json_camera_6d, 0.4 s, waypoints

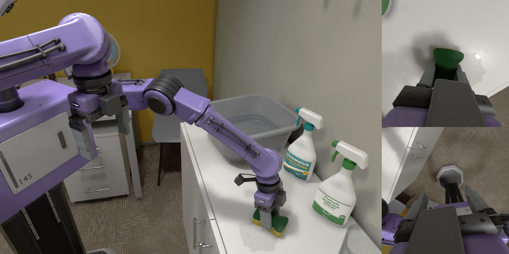R -180 28 573, 1 84 54, -52 47 -71, 94. L 246 284 828, 18 89 41, -62 43 -66, 47. Camera 712, 0 -84 -54
{"right": {"position": [-0.180, 0.028, 0.573], "rotation": [0.851, 0.281, -0.443, -0.525, 0.465, -0.713], "gripper": 0.094}, "left": {"position": [0.246, 0.284, 0.828], "rotation": [0.765, 0.135, -0.630, -0.619, 0.426, -0.660], "gripper": 0.047}}

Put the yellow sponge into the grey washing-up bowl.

{"right": {"position": [-0.179, 0.028, 0.574], "rotation": [0.851, 0.283, -0.442, -0.525, 0.465, -0.713], "gripper": 0.094}, "left": {"position": [0.227, 0.307, 0.798], "rotation": [0.763, 0.138, -0.632, -0.621, 0.429, -0.656], "gripper": 0.045}}
